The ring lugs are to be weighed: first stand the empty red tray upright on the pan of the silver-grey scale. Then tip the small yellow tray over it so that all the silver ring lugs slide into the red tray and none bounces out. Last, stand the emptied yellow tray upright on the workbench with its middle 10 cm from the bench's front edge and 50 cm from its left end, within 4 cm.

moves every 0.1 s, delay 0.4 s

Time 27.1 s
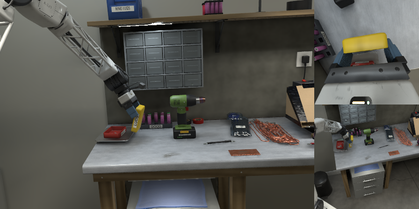C513 R470594598545589491484498401085e382459493

R543510476502499520500
R543510477501498520500
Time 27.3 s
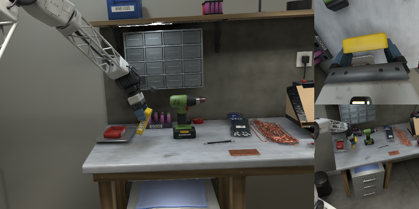C513 R478596592532594492486497401085e388459491

R544511477501498520500
R544511478501498520500
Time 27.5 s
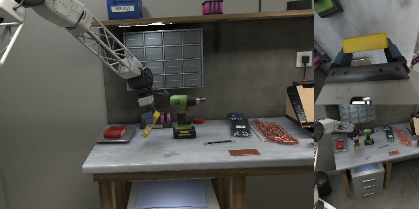C513 R487599587518598494487496401085e394460490

R544509478502499520500
R544509479502499520500
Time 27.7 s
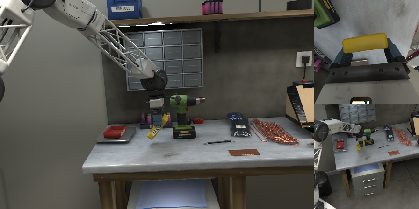C513 R496601581504600496488497401085e402462490

R544509478502498520500
R544510478501498520500
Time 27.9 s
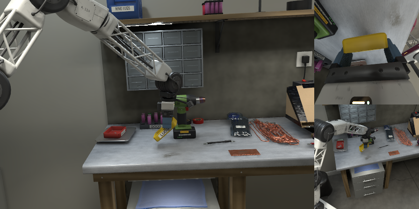C513 R505603576489599497490496401085e410466491

R544510479501498520500
R541513481501499520500
